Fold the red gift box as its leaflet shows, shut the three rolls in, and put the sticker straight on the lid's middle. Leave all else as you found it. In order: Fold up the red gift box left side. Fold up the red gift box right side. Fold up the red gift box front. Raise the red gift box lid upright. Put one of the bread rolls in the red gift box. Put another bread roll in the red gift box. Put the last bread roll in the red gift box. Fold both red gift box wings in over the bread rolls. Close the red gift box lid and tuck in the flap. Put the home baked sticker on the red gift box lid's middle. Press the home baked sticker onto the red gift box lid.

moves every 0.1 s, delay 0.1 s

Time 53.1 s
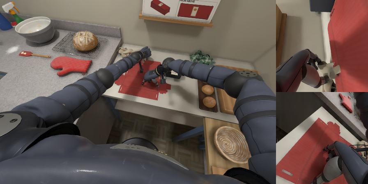C559 R525656353510599498403510523070t515488623i515602625m506543575r490540566l478539560e590573296 L518650425485562577406516468019t515476625i515429626m506457574r490460566l478461559e466593317

Ri500505498
Ri500505498
hold
hold
hold
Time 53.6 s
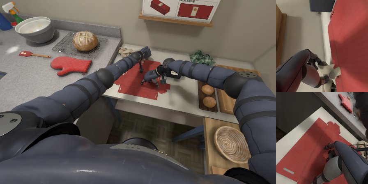C559 R525656353509600498403509523073t515488623i515608623m506543575r490540566l478539560e591574296 L518650425485562577406516468019t515476625i515429626m506457574r490460566l478461559e466593317

L499500500
Ri500499500 L498500501
hold
Ri501498501
hold
Ri501497501
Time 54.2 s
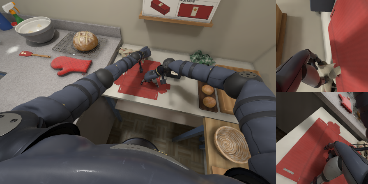C559 R525656353509600498403509523073t515488623i515607623m506543575r490540566l478539560e591574296 L517650425485562577406516468019t515476625i515429626m506457574r490460566l478461559e466594317

Ri501496501
Ri501494502
R501505499i501493502
Ri501491503
Ri501490503
R502505499499500498500i501488503
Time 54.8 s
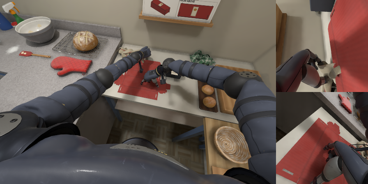C559 R525656353509600498403509523072t515488623i515606623m506543575r490540566l478539560e591574296 L517650425485562577406516468019t515476625i515429626m506457574r490460566l478461559e466594317

Ri501487503
Ri501486504
hold
Ri501488503 L501500500
hold
hold
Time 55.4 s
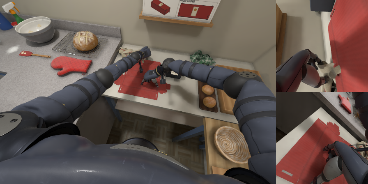C559 R525656353508600498403508523070t515488623i515602625m506543575r490540566l478539560e591574296 L518649425485562577406516468019t515476625i515429626m506457574r490460566l478461559e466594317

hold
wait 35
L501497499t500506500i500494500
L500492498t500510500i500490500
L499490497
R504506497 L498489498i500496499
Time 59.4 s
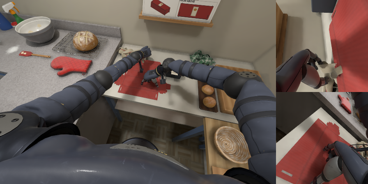C559 R525656353508600498403508523070t515488623i515602625m506543575r490540566l478539560e591574296 L518648425485562577406516468026t515481625i515424626m506457574r490460566l478461559e464596316

R503506492 L499490496499501500500
R503506487 L499491492498502500500
R502507483 L496493484496505501500e471505499
R501507481i503492502 L493494477493507501500e462502500
R500507481i504493502 L491497468490510501500e456500499
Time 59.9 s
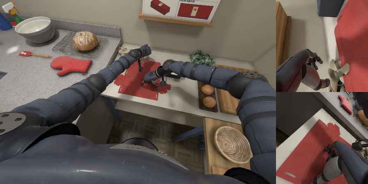C559 R525656349508600499403508524068t515488623i513599625m506543575r490540566l478539560e593573295 L516643420487564575405514471033t515486625i515420625m506457574r490460566l478461559e454600315

R499507481 L490500461488512501500e455497498
R500507481i504494502 L490501460487514501500
R500507480i505494502 L491502463487514501500
R501507481 L492504469487514501500
R501507481i505495501 L493506475487513502500
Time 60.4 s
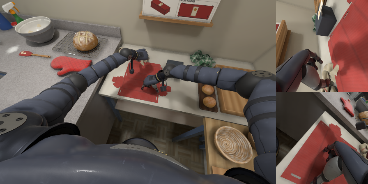C559 R524656341508600499403508524067t515488623i514597626m506543575r490540566l478539560e598570293 L512642401500578563401508490033t515486625i515420625m506457574r490460566l478461559e433598314

R500507481i504496501e501493501 L495508482487513502500
R500507480 L496510487488513502500
R500507481i503497501 L498507492493509501500
R500507482 L499503497497503501500
R501507486
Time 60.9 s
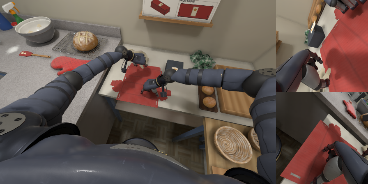C559 R523656333508600499403508524068t515488623i516599626m506543575r490540566l478539560e601567292 L510647390509589545401505511033t515486625i515420625m506457574r490460566l478461559e431595315

L500500501
R502507498
R502507502
hold
hold
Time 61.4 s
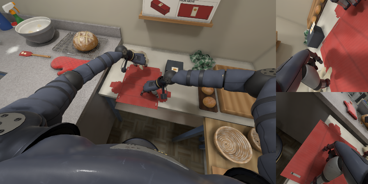C559 R523656332508600498403508524069t515488623i518600626m506543575r490540566l478539560e601567292 L510647391509589545401504511033t515486625i515420625m506457574r490460566l478461559e431595315

R502507499
Ri500495501
hold
Ri499495501
hold
Ri498495501
Ri498495501
Ri497495501
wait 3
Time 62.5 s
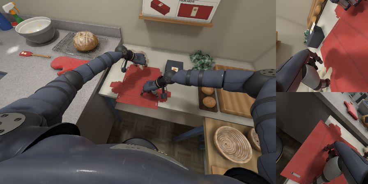C559 R523656332508600498403508523068t515488623i516599626m506543575r490540566l478539560e601567293 L510647391509589545401504511033t515486625i515420625m506457574r490460566l478461559e431595315

Ri498496500
hold
hold
Ri498496501
Ri498495501
Ri498494501
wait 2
Ri498493501
hold
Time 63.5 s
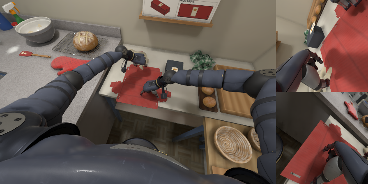C559 R523656332508600498403508522068t515488623i515599625m506543575r490540566l478539560e601568293 L510647391509589545401504511033t515486625i515420625m506457574r490460566l478461559e431595315

Ri498493501
Ri498492502
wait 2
Ri498493501
hold
Ri498494501
hold
Ri498495501
hold
Ri498496500
hold
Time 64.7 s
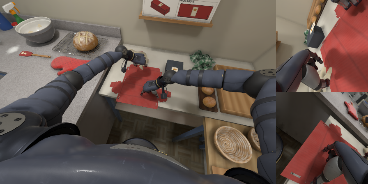C559 R523656332508600498403508522068t515488623i515599626m506543575r490540566l478539560e601568293 L510647391509589545401504511033t515486625i515420625m506457574r490460566l478461559e431595316

Ri498497500
hold
Ri498496501
hold
Ri499495501
hold
hold
hold
hold
Ri498495501
Ri498494501
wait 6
R505497503499502497500i499494501
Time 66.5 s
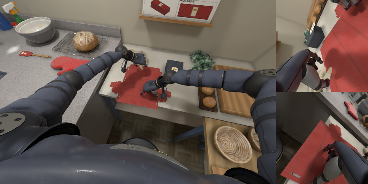C559 R523656332508600498403508522068t515488623i515599625m506543575r490540566l478539560e601568293 L510647391509589545401504511033t515486625i515420625m506457574r490460566l478461559e431595315

R508489507499503497500
R509485515500507498500i500501500
R512486523500510499500i501509498e501487502
R515491532500514499500i501511498e497492503
R518496540500516500500e495498503
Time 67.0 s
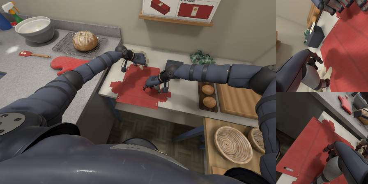C559 R528650339510599496406510534068t515488623i515600625m506543575r490540566l478539560e602563292 L510647390509589545401504511033t515486625i515420625m506457574r490460566l478461559e431595315

R518499543500518500500i500504499
R518499544500518500500
R517498544500518500500
R516499543501517499500 L500500500
R511500540501515499500 L500504504
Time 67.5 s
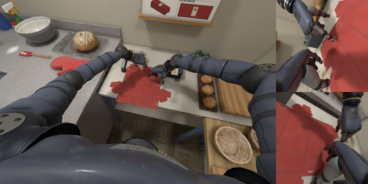C559 R537649362508599492422511562072t515488623i515606624m506543575r490540566l478539560e598565295 L510647390509589545401504511033t515486625i515420625m506457574r490460566l478461559e431595315

R506503537501513500500e474508510 L501509509
R501506534501511500500 L501512511500499500500
R498508529501509500500 L501512510
R497509520500506500500 L500511508
R497510512500503499500 L500509506500499500500
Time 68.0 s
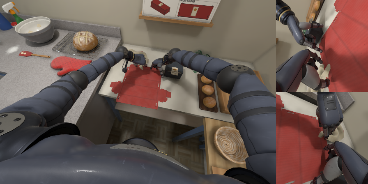C559 R539652379506599491437510577072t515488623i515606624m506543575r490540566l478539560e583570299 L510652395508589544401504510033t515486625i515420625m506457574r490460566l478461559e436596316

R498511506501501499500 L501508504
R499511502 L501508503
R501511500 L501508502
R500511499 L500508501
R501510499 L499506501
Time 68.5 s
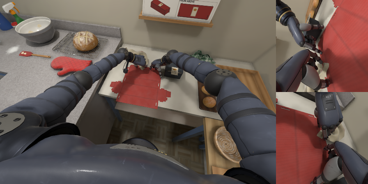C559 R538656383506600493438509578072t515488623i515606623m506543575r490540566l478539560e575576300 L510656397508589545401505509033t514487625i515420625m506457574r490460566l478461559e441596317

L499505502500500500500
Ri501498501
L500505502t502500499
hold
Lt503500500
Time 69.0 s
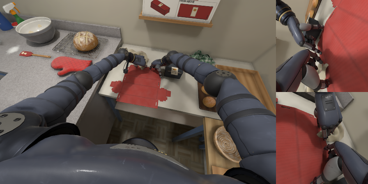C559 R538657383505600494438508578072t515488623i515607623m506543575r490540566l478539560e576577300 L510656398508589545400504509034t514487624i515420625m506457574r490460566l478461559e441596317

Ri501497501
hold
hold
Lt504498500
hold
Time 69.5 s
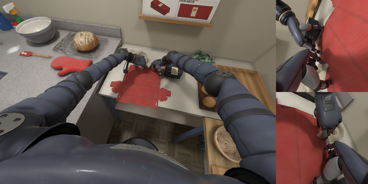C559 R538657383505600494438508578072t515488623i515607623m506543575r490540566l478539560e576577300 L510656398508589545400504509035t514488624i515420625m506457574r490460566l478461559e442597317

Ri500496502
hold
Lt504498501
Ri500496501
R501508498 Lt503498501
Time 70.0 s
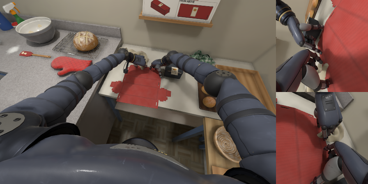C559 R538657383505600494438508578072t515487623i515605624m506543575r490540566l478539560e576577300 L510656398508589545400504509034t515487624i515420625m506457574r490460566l478461559e442596317

Ri501497501
hold
Lt503498500
Ri501499501
Rt500501501
hold
Ri501498501
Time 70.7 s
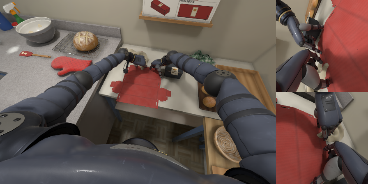C559 R538657383505600494438508578072t515487623i515605624m506543575r490540566l478539560e576577300 L510656398507589546400504509033t515486625i515420625m506457574r490460566l478461559e442596317

Ri501498501
hold
hold
Rt501500500
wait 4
Rt500500499
Rt500498499 Lt502499499
Rt500496498
hold
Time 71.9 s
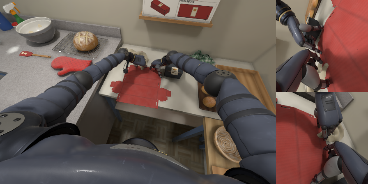C559 R538657383505600494438508578072t515487622i515606624m506543575r490540566l478539560e576577300 L510656398508589546400504509034t515487624i515420625m506457574r490460566l478461559e442596317

Rt500500501
Rt500502502
Lt503498501
hold
hold
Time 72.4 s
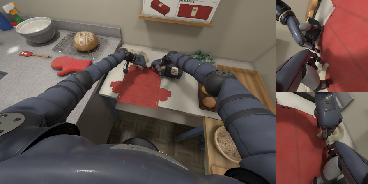C559 R538657383505600494438508578072t515487623i515606624m506543575r490540566l478539560e576577300 L510656398508589545400504509034t515487624i515420625m506457574r490460566l478461559e442596317

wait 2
Rt500501500
hold
Lt501498500i500501500
L500506501t501493500i500506500m500500499r500500499
L500506500t501488499i501511499m500500497r500500497l501500497
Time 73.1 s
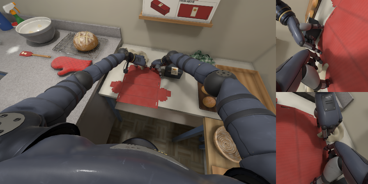C559 R538657383505600494438508578072t515488623i515606624m506543575r490540566l478539560e576577300 L510656398508589546400504509034t515487624i515420625m506457574r490460566l478461559e442596317

Lt501482498i501516498
Lt502481497i501515497m500500497r500500497
Lt504483497i501512498m500500497r500500497l501500498
Lt503487497i501511497m500500497r500500497l501499498
Lt503491498i501510498m500500497r500500497l500500498
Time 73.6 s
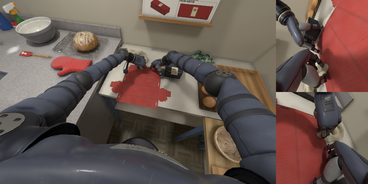C559 R538657383505600494438508578071t515488623i515606624m506543575r490540566l478539560e576577300 L510657398508589545400504509007t514469622i516437623m506457570r490460562l479461556e441597317

L499504501t502494499i501510498m500500497r500500497l500500498
Lt501496500i501509498m500500497l500500498
Lt500496499i501510497m500500497r500499498l500499498
Lt500495499i501510497
Ri500496501 Li502510497m500499498r500499499l500499499
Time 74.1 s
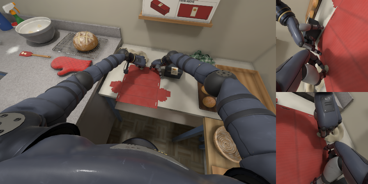C559 R538657383505600494438507578072t515488623i516607623m506543575r490540566l478539560e576577300 L511657397508589545401505509000t516459620i516442623m506457565r490460558l479460552e442597317

Lt501495499i502510497r500499499l500499499
Lt501495499i502511497m500499499
Lt501494498m500499499r499499499l500499499
Ri500495502 Li502512496r499499499
Lt501493498i502513495
Lr500498499
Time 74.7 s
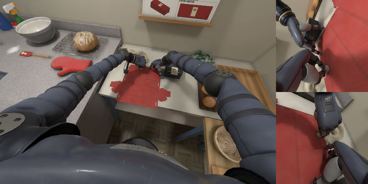C559 R538657383505600494438507578072t515488623i515607623m506543575r490540566l478539560e576577300 L511657397509589545401505509000t515457621i517443624m506455562r490458556l478458551e442597317

Ri501494502
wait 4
Ri501494502
L497504502
hold
Ri501493502 L497503502
L497500502
L497497502
L498495502t501495498
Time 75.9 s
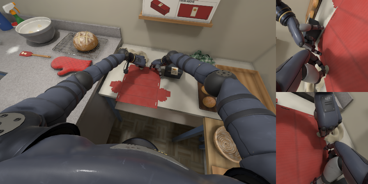C559 R538657383505600495438507578072t515488623i515606623m506543575r490540566l478539560e576577300 L511656397508589545401505509000t515455621i517445623m506455562r490457556l478458551e441597317

L498493502i502511496
L500492502t500507503i499496502m500501512r500503510l501503509
Ri501493502 L501492502t500504503i499498502
Ri501491502 L501493502t500503503i499499502
L500492502t500499502i500503501r500500503
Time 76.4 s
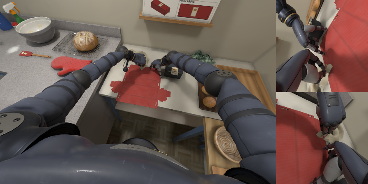C559 R538657383505600495438507578071t515488623i515606623m506543575r490540566l478539560e576577300 L511652397508589545401504509000t515460623i516444625m507457571r490460563l479461558e440595317

Ri501489503 L500494502t500497501i501505500m500500501
R500502501500500500500i501489503 L500505501t501497499i501505499
Ri501488503 L500508501t501489496i502511496m500500498r500500498l500499498
Ri500491502 Lt502483493i503517493m500500497r500500497l501500497
Lt502482493i503518493m500500497r500500497l501500497
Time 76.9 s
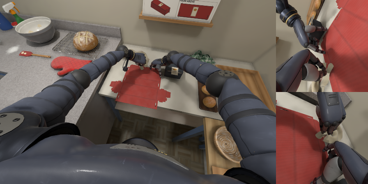C559 R538656384503600496438505578067t515488623i516597626m506543575r490540566l478539560e577576299 L510652397508589545400504509000t515459624i517448626m506456574r490460566l479461559e439595317

Li502517493m500500497r500500497l501500497
Lt500492497i499508497m500500497r500500497
Lt501497499i501503499m500500497r500500497l500500498
Lt501498499i501502499m500500497r500500497l500500498
Ri499496501 L501495500t501497498m500500497r500499498l500499499
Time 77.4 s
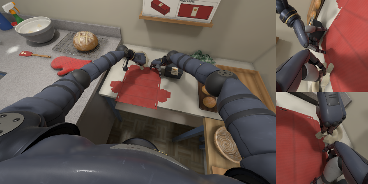C559 R538656384503600496438505578066t515488623i516596626m506543575r490540566l478539560e577576299 L511651397508589545401504509000t514458624i517448626m506456569r490460561l479461555e439595317

L501489500t501497498m500500499r500499500
L501490500
Ri500497500 Lm500500501l500500501
Ri500497500 Lm500500501
Ri500498500
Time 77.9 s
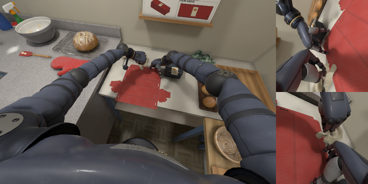C559 R538656384503600496438505578066t515488623i515596626m506543575r490540566l478539560e577576299 L511648397508589545401504509000t515459623i517447626m506456567r490459560l479460554e438594318

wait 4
Lr500500501
hold
Ri500497501
L501501501
hold
hold
hold
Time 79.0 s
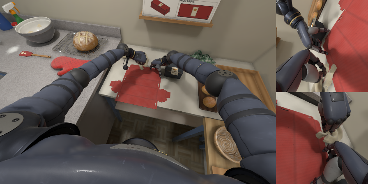C559 R538656384503600496438505578067t515488623i516597626m506543575r490540566l478539560e577576299 L511648397508589545401504509000t515459623i517447626m506456568r490459561l479460555e438594318

hold
Ri499498500
hold
Ri499499500
hold
Ri500499500
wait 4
Ri500498501
hold
hold
R501503499
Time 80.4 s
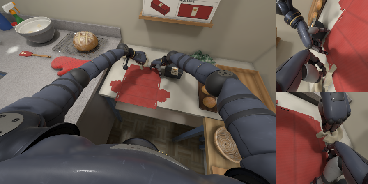C559 R538656384504600496438506578067t515488623i515597626m506543575r490540566l478539560e577576299 L511648397508589545401504509000t515459623i517447626m506456568r490459561l479460555e438594318

hold
Ri501499500
Ri501500500
hold
Ri500500499
Ri500500499
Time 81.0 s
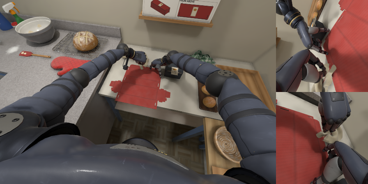C559 R538656384504600496438506578067t515488623i516598626m506543575r490540566l478539560e577576299 L511648397508589545401504509000t515459623i517447626m506456568r490459561l479460555e438594318

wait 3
Ri499498501
Ri499497501
Ri499496501
hold
Ri500495501
hold
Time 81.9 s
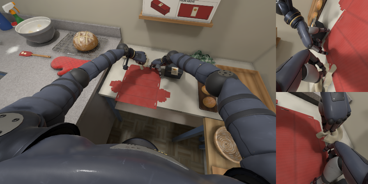C559 R538656383504600496438506578067t515488623i515598625m506543575r490540566l478539560e577576299 L511648397508589545401504509000t515459623i517447626m506456568r490459561l479460555e438594318

Ri500494501
hold
Ri500494501
Ri500495501
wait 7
Ri501496501
hold
hold
Li501502499
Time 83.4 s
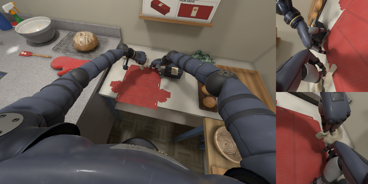C559 R538656384504600496438505578066t515488623i516596626m506543575r490540566l478539560e577576299 L511648397508589545401504509000t515459623i517447626m506456568r490459561l479460555e438594318

hold
Lt500497499
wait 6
Li500503499
hold
Ri500496501
hold
hold
hold
hold
hold
Ri500497500
Ri500498500
hold
hold
hold
hold
Ri500497501
hold
Lt501497499
hold
hold
Ri500498500
hold
Ri500499500
hold
hold
hold
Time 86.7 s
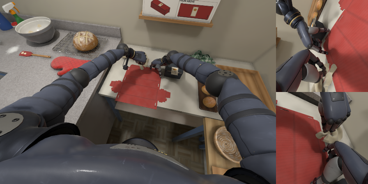C559 R538656384504600496438506578067t515488623i515597626m506543575r490540566l478539560e577576299 L511648397508589545401504509000t515459623i518447625m506456568r490459561l479460555e438594318

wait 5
Ri500497501
hold
R501502499
R502493497 Li500504499
R501485493499499499500i501499500
R494482489500497500500i500506499
R484485483501494502500i500510497 Li500503499
R473490477502492503500i500509497
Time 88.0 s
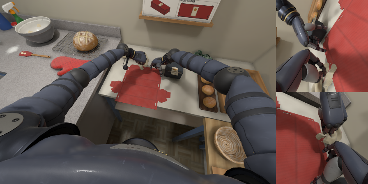C559 R537651381504600496437506577067t515488623i516597626m506543575r490540566l478539560e583572299 L511648397508589545401504509000t515459623i517448625m506456568r490459561l479460555e438594317

R465495473503490503500e509490500
R460499470503488503500e504492500
R459499470503488504500e500496501
R459499470503488504500e498499501 L501499500499498500500
R461500471504488504500e495500502 L502499501498495500500
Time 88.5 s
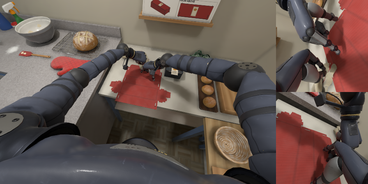C559 R519649367499600501423498564069t515488623i516601625m506543575r490540566l478539560e587567299 L511648397508589545401504509000t515459623i517448625m506456568r490459561l479460555e438593317

R463502476503491503500t500499500 L502498502498494501500
R465503481502494502500 L502498503498495501500
R467506485501496501500 L503498502498495501500
R471508490 L502498502498494501500
R476509493 L503498502498494501500
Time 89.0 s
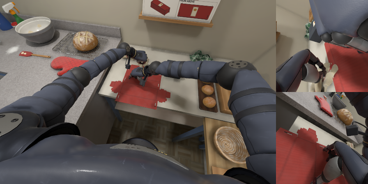C559 R499650355494600506415492552070t515487623i516601625m506543575r490540566l478539560e581567301 L512648398503591542400503500000t515459623i517448625m506456568r490459561l479460555e439592318

R482508495 L502498502498495501500
R490508497500500501500 L502499501498497501500
R496508499
R499508500e494504501
R499509500
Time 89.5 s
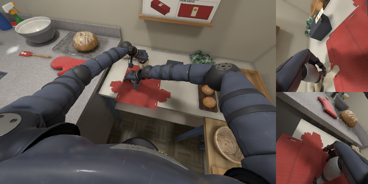C559 R491655353493600505415492551070t515487623i516601625m506543575r490540566l478539560e574570301 L513647399499592539400502492000t515459623i517447625m506456568r490459561l479460555e441591319

R500509500
R500508499t500501500
R500508495
R500508491t501503501e504506498
R499508489e506508497
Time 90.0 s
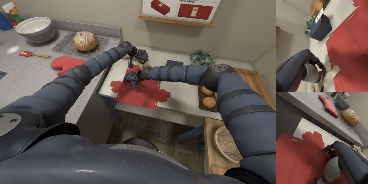C559 R490657353494600505415492551071t512486622i516601625m506543575r490540566l478539560e572571302 L513647399499592539400502492000t515459623i517447625m506456568r490459561l479460555e441591320

R499507488t507503502e508509496 L500500501
R499507487t510503502 Li501502499
R499507488t512504502
R498507488t513504502
R498507488t514505502
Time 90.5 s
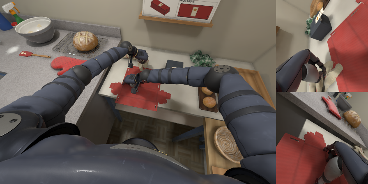C559 R489657348495600505414493551071t508486622i516601625m506543575r490540566l478539560e574572301 L513647399499592539400502492000t515459623i518447625m506456568r490459561l479460555e441591320

R499507492t514506503
Rt514506503
R500507498t513507503
Rt513507502
hold
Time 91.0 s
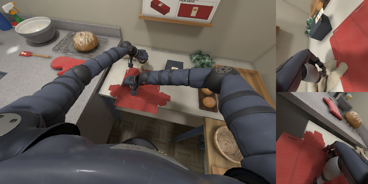C559 R489657345495600505414493551071t514486622i516601625m506543575r490540566l478539560e575573300 L512647399499592539400502492000t515459623i518447625m506456568r490459561l479460555e441591320

Rt512508503
hold
Rt510509503 L499500500
Li500503499
Rt509509503
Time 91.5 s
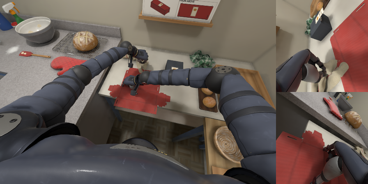C559 R489657345495600505414493551071t516486622i516601625m506543575r490540566l478539560e575573301 L512647399499592539400502492000t515459623i518447625m506456568r490459561l479460555e441591320

hold
Rt508509503
Lt500499500i500500501m500500501
Rt508510503 Lt500511503i499486504m499502512
Lt500527504i501469503m498491537r500500501l500500501
Lt500545501i505456499m499463552r500501503l500500502
Rt508510503 Lt501539498i505460495m500439542r500501505l501502503
